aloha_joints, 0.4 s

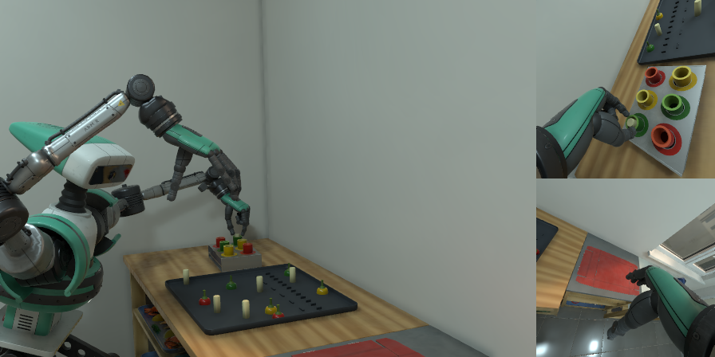R joints 22 119 34 92 114 -89 17, 458 -382 392, 0 0 -100, 100 0 0, 96, tips 15 -12 123, 21 106 124, 4 106 125, -13 107 122, -28 104 102. L joints 107 85 -80 55 114 -78 -57, 496 644 92, 0 0 -100, -91 42 0, 13, tips 16 -26 125, 15 -65 126, 6 -44 69, -10 -41 61, -22 -40 55. Torso joints 130. Base. Camera 551 -1578 579, 3 99 -13, 100 -3 -3
[1.874, 1.485, -1.393, 0.952, 1.993, -1.363, -0.990, 0.13, 0.016, -0.026, 0.125, 0.015, -0.065, 0.126, 0.006, -0.044, 0.069, -0.010, -0.041, 0.061, -0.022, -0.040, 0.055, 0.386, 2.078, 0.594, 1.599, 1.998, -1.545, 0.301, 1.00, 0.015, -0.012, 0.123, 0.021, 0.106, 0.124, 0.004, 0.106, 0.125, -0.013, 0.107, 0.122, -0.028, 0.104, 0.102, 0.130, 0.000, 0.000, 0.000]

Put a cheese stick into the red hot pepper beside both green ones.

[1.887, 1.486, -1.381, 0.958, 1.977, -1.380, -0.976, 0.14, 0.015, -0.026, 0.125, 0.015, -0.066, 0.125, 0.006, -0.044, 0.073, -0.011, -0.041, 0.064, -0.021, -0.039, 0.058, 0.386, 2.077, 0.594, 1.599, 1.998, -1.546, 0.301, 1.00, 0.015, -0.012, 0.123, 0.021, 0.106, 0.124, 0.004, 0.106, 0.125, -0.013, 0.107, 0.122, -0.028, 0.104, 0.102, 0.130, 0.000, 0.000, 0.000]
